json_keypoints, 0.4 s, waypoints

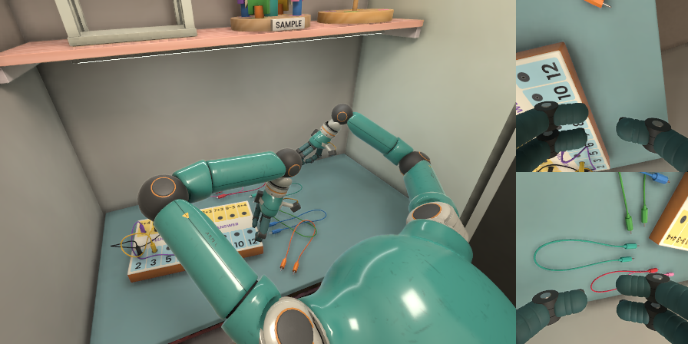R 604 -256 172, 34 41 -85, -10 91 40, 22, tips 0 -20 129, 12 19 131, -12 19 131. L 405 87 157, 15 32 -93, -82 56 7, 22, tips 0 20 129, 12 -19 130, -12 -19 130. Base. Camera -77 373 716, 72 -44 -54, -55 -84 -4
{"right": {"points": [563.3, -305.1, 273.6, 605.9, -274.8, 163.5, 601.6, -236.3, 180.6], "thumb": [0.0, -20.5, 129.4], "index": [11.5, 19.0, 130.7], "middle": [-11.5, 19.0, 130.7]}, "left": {"points": [387.3, 48.2, 268.8, 387.5, 98.9, 158.1, 421.9, 75.4, 155.3], "thumb": [0.0, 20.0, 129.3], "index": [11.5, -18.8, 130.4], "middle": [-11.5, -19.2, 130.4]}, "base": [0.0, 0.0, 0.000]}

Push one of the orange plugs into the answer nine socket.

{"right": {"points": [563.4, -304.9, 273.5, 606.0, -274.4, 163.5, 601.6, -236.1, 180.5], "thumb": [0.0, -19.7, 128.8], "index": [11.5, 19.2, 130.8], "middle": [-11.5, 19.2, 130.8]}, "left": {"points": [382.6, 1.3, 249.2, 355.6, 49.0, 140.5, 397.2, 47.6, 137.6], "thumb": [0.0, 20.3, 128.9], "index": [11.5, -19.1, 130.3], "middle": [-11.5, -18.7, 130.5]}}
